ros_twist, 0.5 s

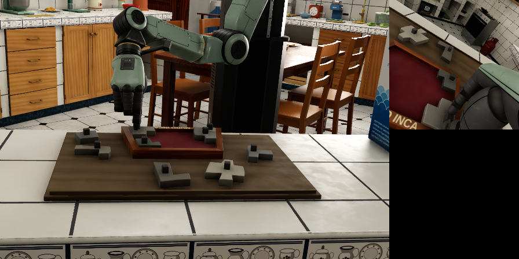R 409 -449 969, 2 6 -100, 98 -18 1, 4, tips 19 38 149, 22 69 151, 8 54 76, -13 52 68. Base. Camera 1538 -542 1325, -93 20 -31, 19 98 6

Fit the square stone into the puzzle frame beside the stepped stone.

twist: {linear: {x: 0.003, y: -0.047, z: 0.048}, angular: {x: -0.02, y: 0.01, z: 0.12}}
gripper: {position: 0.016}
thumb: {thumb_x: 0.000, thumb_y: -0.016, thumb_z: 0.000}
index: {index_x: -0.002, index_y: 0.022, index_z: -0.001}
middle: {middle_x: 0.000, middle_y: 0.000, middle_z: 0.007}
ring: {ring_x: 0.000, ring_y: -0.006, ring_z: 0.016}
cmd_vel: {linear: {x: 0.000, y: 0.000}, angular: {z: 0.000}}
